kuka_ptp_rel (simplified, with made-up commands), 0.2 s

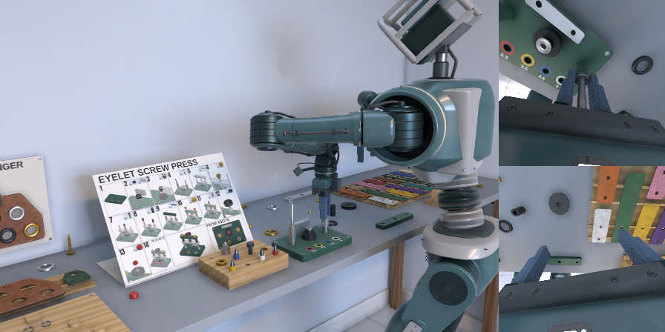R joints 86 80 -84 124 -89 93 -136, 351 -339 193, -1 -1 -100, 0 -100 1, 110. L joints 88 22 -108 117 -100 74 -75, 331 39 82, 0 0 -100, 15 -99 0, 21. Torso joints 434. Base. Camera -272 1241 540, 58 -78 -22, -81 -59 -3

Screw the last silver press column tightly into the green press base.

L: PTP_REL {A1 0.93, A2 -0.35, A3 -0.94, A4 -0.14, A5 0.65, A6 -0.88, A7 -23.22}
L: GRIP(0.0)
